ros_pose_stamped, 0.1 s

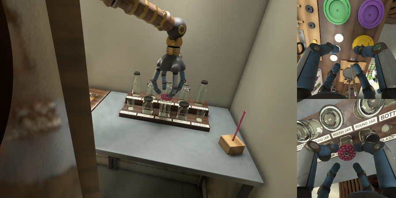R 639 -257 162, 0 0 -100, -95 -32 0, 65, tips 0 -42 179, 43 -1 179, 0 42 179, -42 1 179. L 574 355 167, 0 0 -100, -71 -71 0, 59, tips 0 39 179, 40 0 179, 0 -39 179, -39 0 179. Base. Camera -99 -190 493, 88 3 -47, 7 -99 7
right_pose: {position: {x: 0.6394, y: -0.2574, z: 0.1616}, orientation: {x: -0.814, y: 0.581, z: 0.001, w: 0.001}}
right_gripper: {position: 0.0646}
right_thumb: {thumb_x: 0.0000, thumb_y: -0.0423, thumb_z: 0.1790}
right_index: {index_x: 0.0426, index_y: -0.0007, index_z: 0.1792}
right_middle: {middle_x: -0.0002, middle_y: 0.0419, middle_z: 0.1792}
right_ring: {ring_x: -0.0418, ring_y: 0.0007, ring_z: 0.1788}
left_pose: {position: {x: 0.5743, y: 0.3550, z: 0.1672}, orientation: {x: 0.924, y: -0.384, z: -0.001, w: 0.000}}
left_gripper: {position: 0.0589}
left_thumb: {thumb_x: 0.0000, thumb_y: 0.0392, thumb_z: 0.1785}
left_index: {index_x: 0.0396, index_y: 0.0000, index_z: 0.1789}
left_middle: {middle_x: 0.0000, middle_y: -0.0393, middle_z: 0.1789}
left_ring: {ring_x: -0.0393, ring_y: 0.0000, ring_z: 0.1789}
base: {forward: 0.0000, left: 0.0000, turn_left: 0.000}

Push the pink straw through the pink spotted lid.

right_pose: {position: {x: 0.6385, y: -0.2576, z: 0.1639}, orientation: {x: -0.813, y: 0.582, z: 0.003, w: 0.001}}
right_gripper: {position: 0.0656}
right_thumb: {thumb_x: 0.0000, thumb_y: -0.0428, thumb_z: 0.1790}
right_index: {index_x: 0.0425, index_y: 0.0003, index_z: 0.1792}
right_middle: {middle_x: -0.0002, middle_y: 0.0429, middle_z: 0.1792}
right_ring: {ring_x: -0.0426, ring_y: -0.0003, ring_z: 0.1788}
left_pose: {position: {x: 0.5744, y: 0.3548, z: 0.1669}, orientation: {x: 0.924, y: -0.384, z: -0.001, w: 0.000}}
left_thumb: {thumb_x: 0.0000, thumb_y: 0.0394, thumb_z: 0.1786}
left_index: {index_x: 0.0399, index_y: 0.0000, index_z: 0.1790}
left_middle: {middle_x: 0.0000, middle_y: -0.0397, middle_z: 0.1790}
left_ring: {ring_x: -0.0397, ring_y: 0.0000, ring_z: 0.1790}
